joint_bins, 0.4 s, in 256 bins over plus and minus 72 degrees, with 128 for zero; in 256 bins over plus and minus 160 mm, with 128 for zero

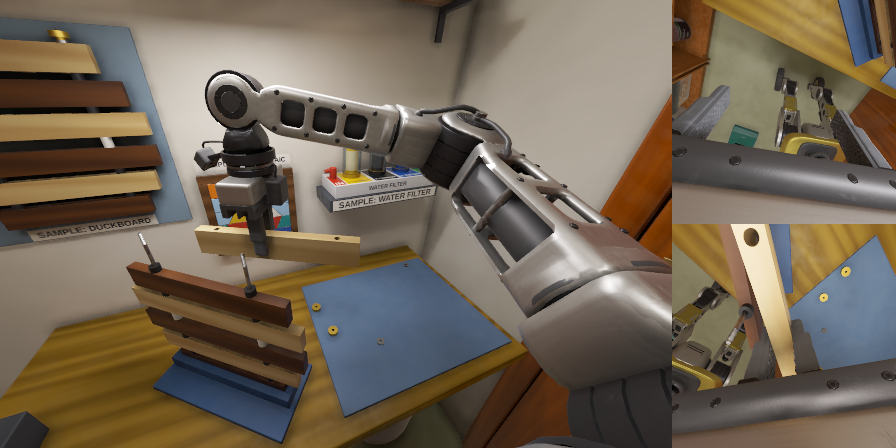R joints 108 31 -88 91 106 -101 13, 453 -120 367, 0 0 -100, 76 -66 0, 18. L joints 128 55 -89 113 -56 109 -116, 330 220 446, 0 0 -100, 0 -100 0, 110. Torso joints 479. Base. Head -32 29. Camera 117 -48 580, 74 -47 -48, -53 -85 0

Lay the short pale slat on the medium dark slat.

134 96 130 86 128 120 128 0 128 128 128 128 128 128 128 255 128 128 128 128 128 128
